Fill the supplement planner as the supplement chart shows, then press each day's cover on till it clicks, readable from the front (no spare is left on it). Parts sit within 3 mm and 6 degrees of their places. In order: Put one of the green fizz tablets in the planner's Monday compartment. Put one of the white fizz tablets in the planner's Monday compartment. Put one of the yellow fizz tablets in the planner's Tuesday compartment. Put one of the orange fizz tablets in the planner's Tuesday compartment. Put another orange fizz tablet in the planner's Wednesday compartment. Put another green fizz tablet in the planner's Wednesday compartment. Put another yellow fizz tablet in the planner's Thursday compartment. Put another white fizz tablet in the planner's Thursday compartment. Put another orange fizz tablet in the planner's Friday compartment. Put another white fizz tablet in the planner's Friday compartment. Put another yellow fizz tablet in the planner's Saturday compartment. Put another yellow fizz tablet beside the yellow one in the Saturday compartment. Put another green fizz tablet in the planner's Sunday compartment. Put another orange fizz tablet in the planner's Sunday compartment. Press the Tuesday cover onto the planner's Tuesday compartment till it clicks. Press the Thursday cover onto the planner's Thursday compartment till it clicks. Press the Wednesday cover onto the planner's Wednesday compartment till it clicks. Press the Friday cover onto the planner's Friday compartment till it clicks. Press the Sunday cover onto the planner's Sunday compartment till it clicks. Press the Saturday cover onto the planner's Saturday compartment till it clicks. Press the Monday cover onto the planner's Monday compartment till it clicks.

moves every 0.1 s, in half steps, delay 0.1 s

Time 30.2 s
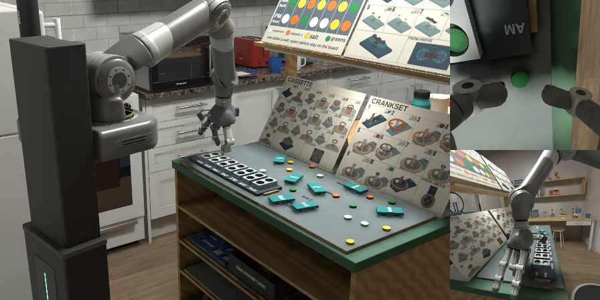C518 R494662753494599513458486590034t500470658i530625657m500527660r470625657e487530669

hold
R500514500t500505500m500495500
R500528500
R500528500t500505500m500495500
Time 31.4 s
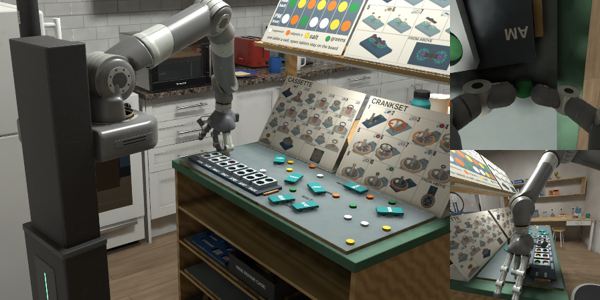C518 R494667753494599513458486590014t500479659i530625657m500516661r470625657e487533671

R501488496i500493506r500493506
R501472488500498500500t500504498i500493506m500494497r500493506
R501458455500496500500i500492506r500492506
R503452420500494500500i500492506r500492506
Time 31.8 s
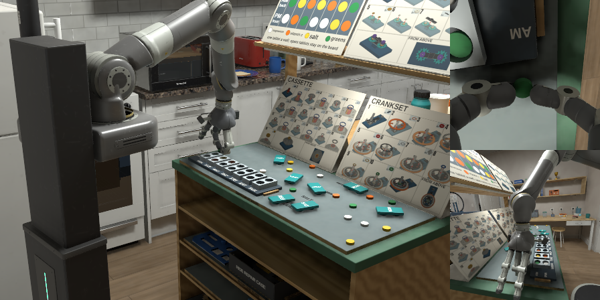C518 R494663750494599513457486589014t500478658i530618662m500515660r470618662e487530669

R506460390500492502500i500492506r500492506
R506476374500490502500i500492505r500492505
R507492370498490501500i500493505r500493505
R505504376498490501500i500494503r500494503
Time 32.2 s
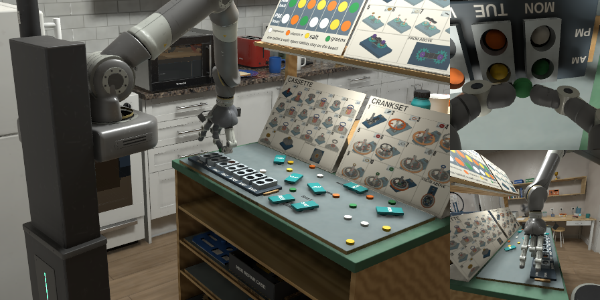C518 R495656726494599513452485586014t500478658i530608669m500515660r470608669e490515654

R505512402
R503516437498496501500
R501518471i500496502r500496502
R501516494500498500500
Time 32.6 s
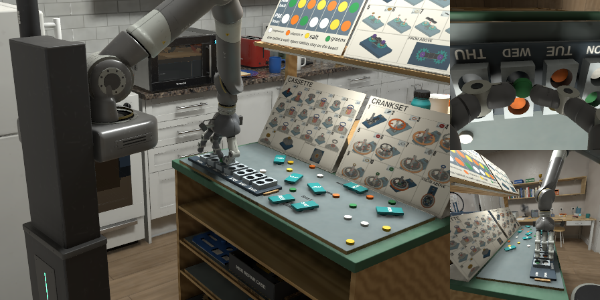C518 R496658707493599512448486584014t500478658i530603672m500515660r470603672e492509642

R500508500
R500502500498500500500
R500500500
hold
